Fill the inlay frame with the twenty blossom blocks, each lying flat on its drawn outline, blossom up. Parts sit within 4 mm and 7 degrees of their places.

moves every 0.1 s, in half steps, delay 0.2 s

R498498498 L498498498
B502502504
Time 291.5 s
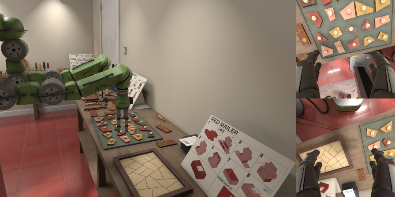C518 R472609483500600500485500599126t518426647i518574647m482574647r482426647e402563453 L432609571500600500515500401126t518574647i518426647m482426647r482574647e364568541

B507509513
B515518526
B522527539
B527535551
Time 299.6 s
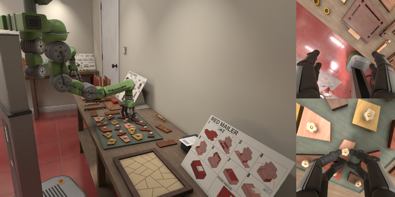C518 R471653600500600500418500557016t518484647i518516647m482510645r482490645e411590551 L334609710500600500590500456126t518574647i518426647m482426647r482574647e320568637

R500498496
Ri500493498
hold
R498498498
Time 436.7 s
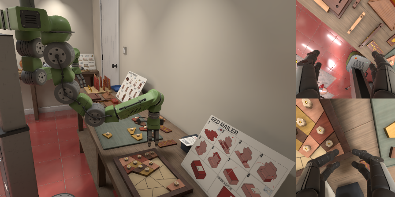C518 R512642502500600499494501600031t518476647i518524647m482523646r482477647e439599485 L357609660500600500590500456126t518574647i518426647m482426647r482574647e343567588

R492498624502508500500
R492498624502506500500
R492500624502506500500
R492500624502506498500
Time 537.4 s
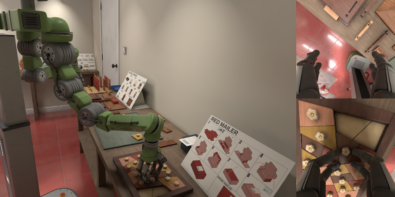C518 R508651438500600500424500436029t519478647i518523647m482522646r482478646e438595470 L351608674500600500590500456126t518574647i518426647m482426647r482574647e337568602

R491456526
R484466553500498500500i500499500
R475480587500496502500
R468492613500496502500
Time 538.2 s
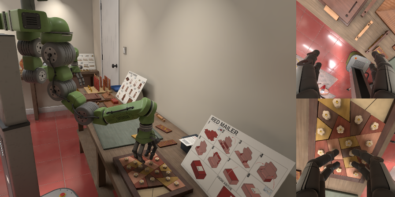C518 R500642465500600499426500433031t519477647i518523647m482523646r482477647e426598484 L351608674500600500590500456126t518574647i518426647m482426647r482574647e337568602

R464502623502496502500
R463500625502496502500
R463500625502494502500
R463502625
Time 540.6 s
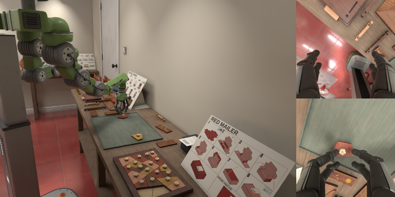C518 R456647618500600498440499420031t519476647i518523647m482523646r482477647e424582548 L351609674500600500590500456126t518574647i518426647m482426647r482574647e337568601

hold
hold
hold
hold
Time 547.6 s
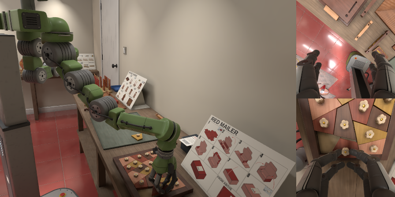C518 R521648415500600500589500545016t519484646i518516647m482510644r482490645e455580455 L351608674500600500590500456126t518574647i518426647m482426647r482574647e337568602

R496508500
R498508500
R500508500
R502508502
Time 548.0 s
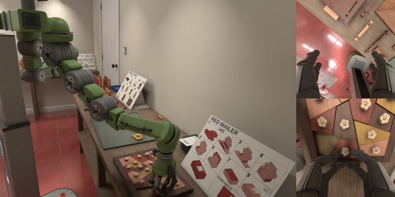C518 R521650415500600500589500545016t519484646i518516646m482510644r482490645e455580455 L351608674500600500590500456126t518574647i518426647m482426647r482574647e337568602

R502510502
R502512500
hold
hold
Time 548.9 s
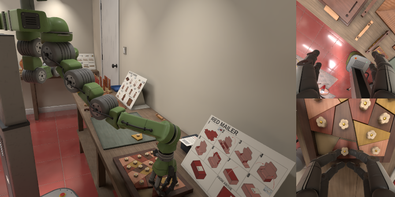C518 R521650416499600500589500545016t519483646i518515646m482510644r482490645e456579455 L351609674500600500590500456126t518574647i518426647m482426647r482574647e337568602

R496498508
hold
R496500500
R498502498
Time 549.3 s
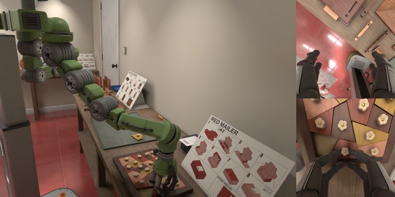C518 R521650417500600500589500545016t519483646i518516646m482510644r482490645e455580455 L351608674500600500590500456126t518574647i518426647m482426647r482574647e337568602

R500504498
R500504498
R500502498t500503499i500495498m500502500r500498500
R500500498
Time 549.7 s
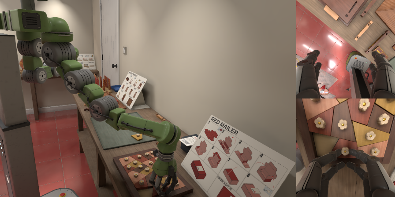C518 R521651416500600500589500545016t519483646i518516647m482510644r482490645e456580455 L351608674500600500590500456126t518574647i518426647m482426647r482574647e337568602

R498500498
Rt500504499i500496498
hold
hold
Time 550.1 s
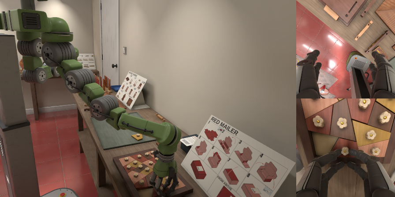C518 R522651416500600500589500545017t519483647i518516646m482511645r482488645e456579455 L351608674500600500590500456126t518574647i518426647m482426647r482574647e337568602

hold
hold
R496498502
hold
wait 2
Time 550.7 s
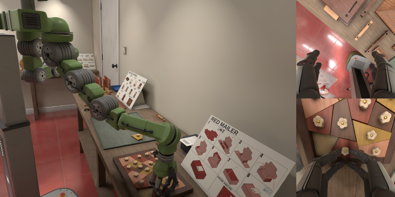C518 R522651416500600500589500545018t519482647i518517646m482512645r482488645e456579455 L351608674500600500590500456126t518574647i518426647m482426647r482574647e337568602

Rt500502499i500497499
Rt500499500i500499500
Ri500501500m500501500r500499500
Rt500498500i500502500m500502500r500498500
Rt500498500i500503500m500503500r500497500
Rt500497500i500503500m500504500r500496500
Rt500497500m500505501r500495501
Ri500502500
hold
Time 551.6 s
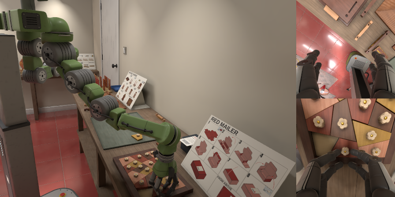C518 R522652416500600500589500545024t519479647i518520646m482515645r482484645e456579455 L351608674500600500590500456126t518574647i518426647m482426647r482574647e337568602

Rm500503501r500497501
Ri500501500m500503501r500497501
Rm500503501r500497501
hold
Rm500502500r500498500
hold
R498486502m500501500r500499500
R498464502
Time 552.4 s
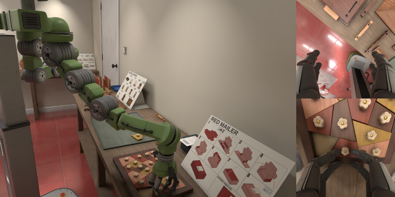C518 R522652416500600500589500545027t519478647i518521646m482521646r482479646e456579455 L351608674500600500590500456126t518574647i518426647m482426647r482574647e337568602

R493452514t500498500i500502500m500502500r500498500
R487458540500498500500
R481474573500496500500
R476488605500494500500
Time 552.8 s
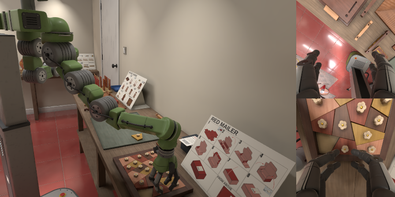C518 R520644420500600500589500546030t519477647i518523646m482523646r482477646e453584458 L351608674500600500590500456126t518574647i518426647m482426647r482574647e337568602

R469498625500494502500
R467502629502494502500
R469500629502494502500
R469500627502494502500
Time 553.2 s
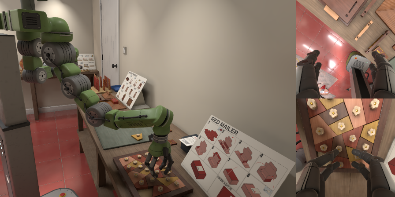C518 R515642445501600499587500549031t519476647i518523646m482523646r482477646e444596472 L351608674500600500590500456126t518574647i518426647m482426647r482574647e337568602

R469500629502494502500
R469500629502494502500
R469502629502494502500
R469502629502494502500
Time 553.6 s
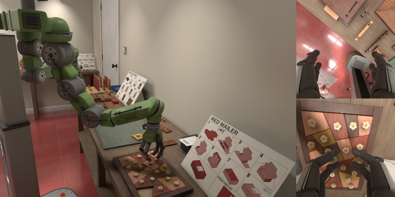C518 R509642469501600499585500553031t519476647i518523646m482523646r482477646e435602484 L351608674500600500590500456126t518574647i518426647m482426647r482574647e337568602

R471500629502492500500
R471500627502492500500
R469502627502494502500
R469502627502494502500
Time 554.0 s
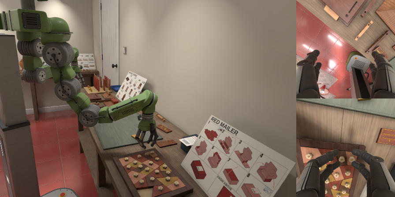C518 R503642497501600499582500557031t519476647i518523646m482523646r482477646e429605493 L351608674500600500590500456126t518574647i518426647m482426647r482574647e337568602

R470508619502494500500
R474516605502494500500
R481520581
R486520554
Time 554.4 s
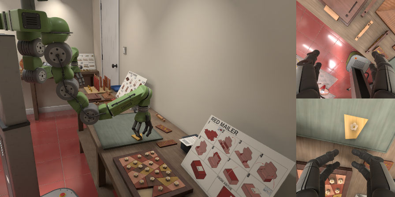C518 R496644523500600499580500560031t519476647i518523646m482523646r482477646e427605500 L351609674500600500590500456126t518574647i518426647m482426647r482574647e337568602

R493514528502498500500
R498506508
hold
R498500498
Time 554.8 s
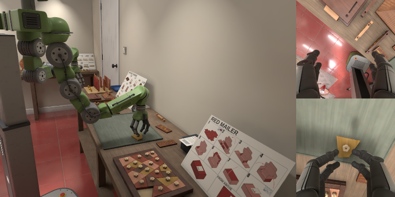C518 R494647533500600499579500562031t519476647i518523646m482523646r482477646e427606503 L351609674500600500590500456126t518574647i518426647m482426647r482574647e337568601

hold
R498504498
R500514498
R500520500
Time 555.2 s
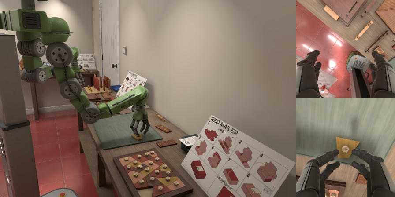C518 R494648533500600500579500562031t519476647i518523646m482523646r482477646e426606503 L351608674500600500590500456126t518574647i518426647m482426647r482574647e337568602

R500520500
R498514498t500506500i500495500m500495500r500505500
R498508498t500511500i500490500m500490500r500511500
R498504498t500503499i500496499m500496499r500504499
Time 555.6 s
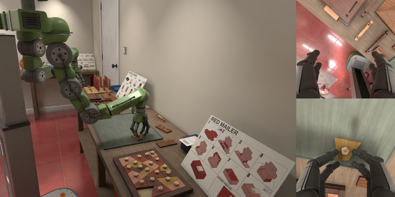C518 R494652534500600500579501562031t519476647i518523646m482523646r482477646e426606502 L351609674500600500590500456126t518574647i518426647m482426647r482574647e337568602

Rt500501500i500499500m500499500r500501500
R500500498t500501500i500501500m500497500r500503500
Rt500504499i500496499m500497499r500504499
Rt500506498i500492498m500493498r500508498
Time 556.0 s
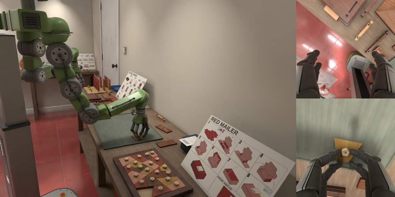C518 R494653533500600500579500562020t519482646i518518646m482518646r482482646e425607502 L351609674500600500590500456126t518574647i518426647m482426647r482574647e337568602

hold
Rm500496499
hold
hold
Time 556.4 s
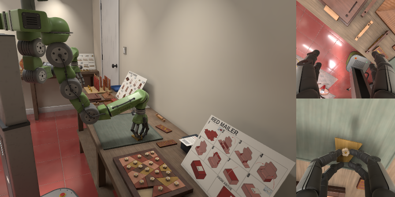C518 R494653533500600500579500562016t519484646i518517646m482512644r482489645e425607502 L351609674500600500590500456126t518574647i518426647m482426647r482574647e337568602

hold
hold
R500498496
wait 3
R498476500
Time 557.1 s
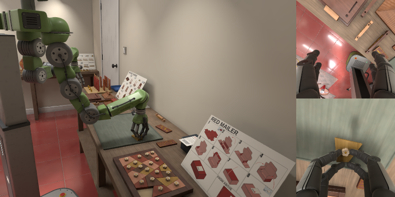C518 R494653533500600500579500562016t519484646i518517646m482510644r482490644e426607502 L351609674500600500590500456126t518574647i518426647m482426647r482574647e337568602

R500454496
R501450472500502500500
R504460440500504500500
R507476404500504500500
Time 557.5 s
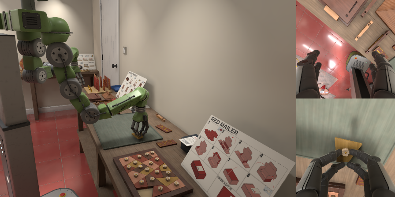C518 R494646531500600500579500561016t519484646i518517646m482510644r482490644e426606502 L351609674500600500590500456126t518574647i518426647m482426647r482574647e337568602

R510490378500506502500
R511496368500506502500
R511500368498506500500
R511500368498506500500
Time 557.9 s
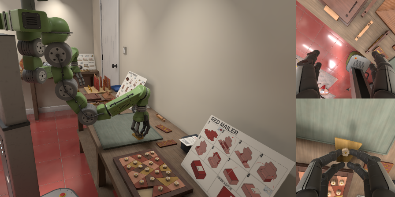C518 R497642507500600501581499558016t519484646i518517646m482510644r482490644e425606494 L351608674500600500590500456126t518574647i518426647m482426647r482574647e337568602

R511500366498506500500
R511500366498506500500
R509500368498506500500
R511498366498508500500
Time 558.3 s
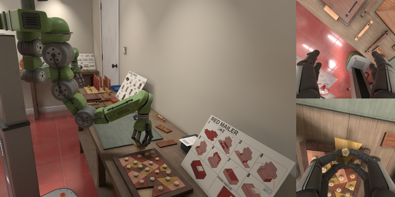C518 R500642479500600501584499555016t519484646i518517646m482510644r482490644e427605486 L351609674500600500590500456126t518574647i518426647m482426647r482574647e337568602

R511498366498508500500
R511500368498506500500
R509500368498506500500
R509500366498506500500
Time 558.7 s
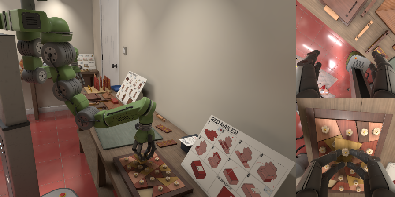C518 R502642450500600501586500550016t519484646i518517646m482510644r482490644e433602476 L351608674500600500590500456126t518574647i518426647m482426647r482574647e337568602

R511500368498506498500
R510504384498506498500
R508508402
R504508432498504498500
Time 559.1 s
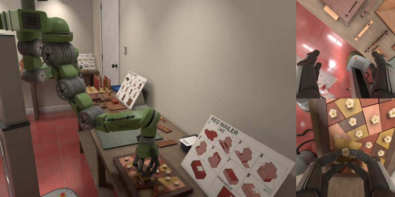C518 R505643423499600501589500546016t519484646i518517646m482510644r482490644e441595462 L351608674500600500590500456126t518574647i518426647m482426647r482574647e337568602

R502508458
R501504482
R500498496
hold
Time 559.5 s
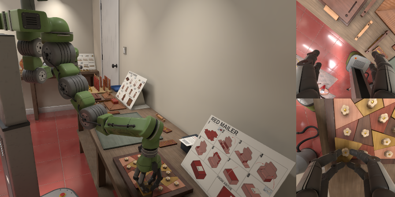C518 R506645412500600501589500545016t519484646i518517646m482510644r482490644e444591457 L351608674500600500590500456126t518574647i518426647m482426647r482574647e337568602

hold
hold
hold
hold
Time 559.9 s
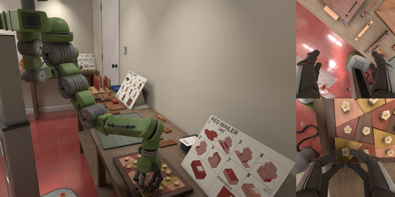C518 R506645412500600500589500545016t519484646i518517646m482510644r482490644e443591457 L351608674500600500590500456126t518574647i518426647m482426647r482574647e337568602

R496500502
hold
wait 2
R500506500
R500514500
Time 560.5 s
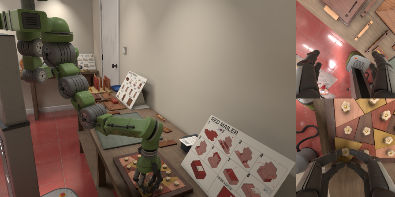C518 R506646413500600500589500545016t519484646i518517646m482510644r482490644e443591457 L351608674500600500590500456126t518574647i518426647m482426647r482574647e337568602

R498514500
R498510500
R498508500
R498508500
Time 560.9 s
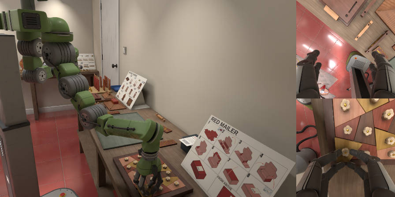C518 R506649413500600500589500545016t519484646i518517646m482510644r482490644e443591457 L351608674500600500590500456126t518574647i518426647m482426647r482574647e337568602

R498508500
R498508500
R498506500
R498504500
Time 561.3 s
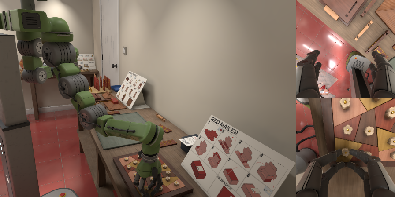C518 R506651413500600500589500545016t519484646i518517646m482510644r482490644e443591457 L351608674500600500590500456126t518574647i518426647m482426647r482574647e337568602

hold
hold
Rt500503499i500495498
Rt500501500i500498500
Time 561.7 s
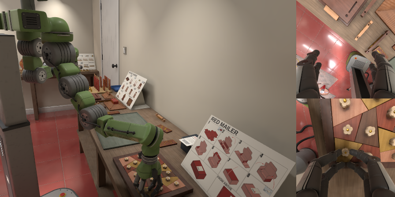C518 R506652413500600500589500545018t519483646i518518646m482511644r482489644e443591457 L351608674500600500590500456126t518574647i518426647m482426647r482574647e337568602

Rt500499500i500501500m500501500r500499500
Rt500498500m500502500r500498500
Rt500498500i500502500m500503500r500497500
Rt500497500i500503500m500503500r500497500
Rt500496500i500504500m500504500r500496500
Rt500496500i500505500
Rt500497500
Rt500498500i500503500
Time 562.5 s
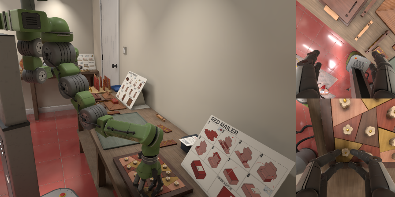C518 R506652413500600500589500545025t519480646i518521646m482515644r482486644e443591457 L351608674500600500590500456126t518574647i518426647m482426647r482574647e337568602

Ri500502500
hold
Rt500501500
hold
Ri500499500
R498496500t500499500i500501500m500504501r500495501
R498476500t500498501i500502501m500506502r500494502
R496450500i500501501m500506502r500493502
R488430508m500505501
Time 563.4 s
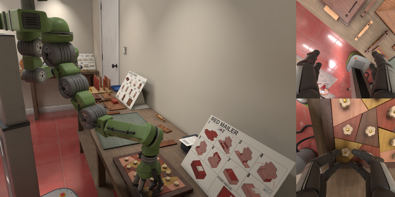C518 R506651413500600500589500545029t519478646i518523646m482517645r482483645e443591457 L351608674500600500590500456126t518574647i518426647m482426647r482574647e337568602

R477420515500500502500t500497500i500501500m500505501r500495501
R463414525t500492500i500507500m500510500r500491500
R453416532t500487500i500512500m500514500r500486500
R455430532t500488500i500512500m500513500r500487500
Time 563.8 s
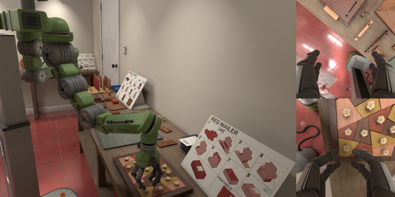C518 R502633416500600499589500545035t519474647i518526647m482525646r482475647e441592459 L351608674500600500590500456126t518574647i518426647m482426647r482574647e337568602

R461444529
R463450525
R467456521
R473464515
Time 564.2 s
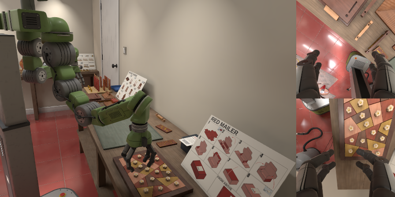C518 R493620422501600499589500545058t519463647i518537647m482537646r482463647e434586464 L351608674500600500590500456126t518574647i518426647m482426647r482574647e337568602

R484480509
hold
hold
hold
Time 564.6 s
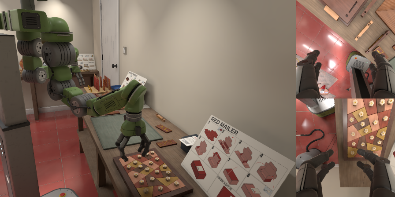C518 R489615425500600500589500545059t519462647i518537647m482538646r482463647e431581466 L351608674500600500590500456126t518574647i518426647m482426647r482574647e337568602

hold
hold
hold
hold
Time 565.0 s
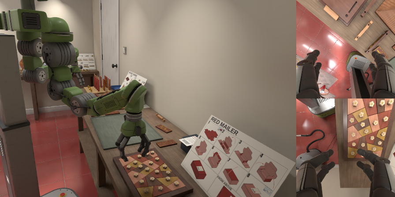C518 R490615424499600500589501545059t519462647i518537647m482538646r482463647e431580466 L351608674500600500590500456126t518574647i518426647m482426647r482574647e337568602

hold
hold
hold
hold
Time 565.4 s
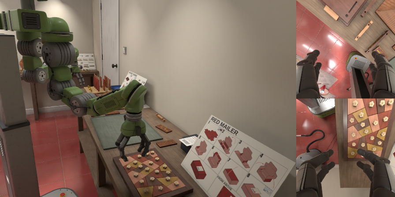C518 R490615424500600500589500545059t519462647i518537647m482538646r482463647e431580466 L351608674500600500590500456126t518574647i518426647m482426647r482574647e337568602

hold
hold
hold
hold
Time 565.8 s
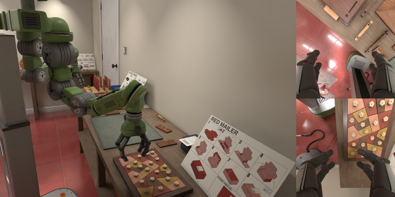C518 R490615424499600500589500545059t519462647i518537647m482538646r482463647e431580466 L351608674500600500590500456126t518574647i518426647m482426647r482574647e337568602

done
